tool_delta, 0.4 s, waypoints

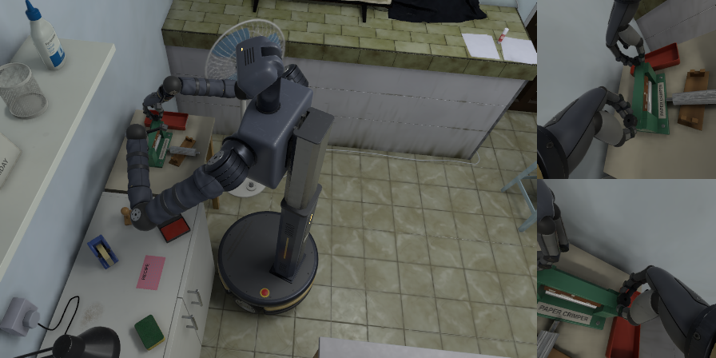R -437 1296 1222, 0 100 0, -96 0 27, 22, tips 16 28 124, 24 65 125, 6 66 125, -10 40 59, -21 40 53. L -453 1294 1051, 0 100 0, 41 0 -91, 22, tips 15 -27 124, 24 -64 125, 6 -64 125, -10 -41 58, -21 -40 53. Base. Camera 1418, 3 82 57, 100 -4 0

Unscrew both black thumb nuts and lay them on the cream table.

R500498492500500500486t500506498i499498499m500496498r500502497l500502498 L501502493500500500487t500499499i499501499m500502499r500499500l501500500 B500500500
